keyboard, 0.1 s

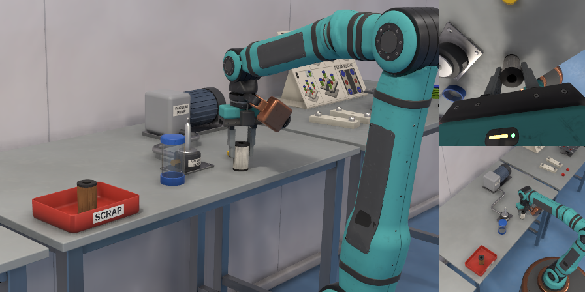R 68 483 1799, 0 100 0, 94 0 33, 39. Camera 530, 1 25 97, 100 -2 0

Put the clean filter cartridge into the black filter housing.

> r7 x8
